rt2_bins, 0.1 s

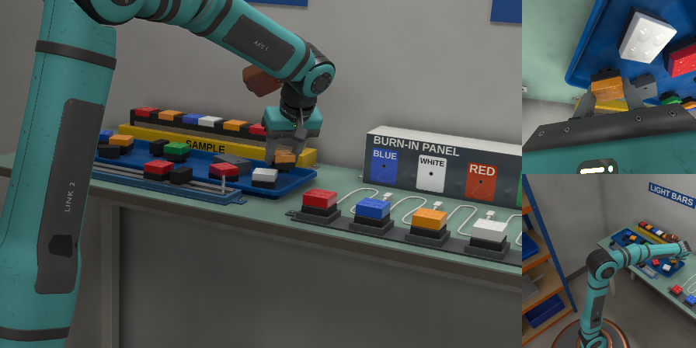R 789 -89 53, 34 32 -88, -68 73 0, 45. Camera -712 -676 453, 89 37 -26, 40 -92 5

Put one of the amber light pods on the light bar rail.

0 122 131 136 128 128 138 173
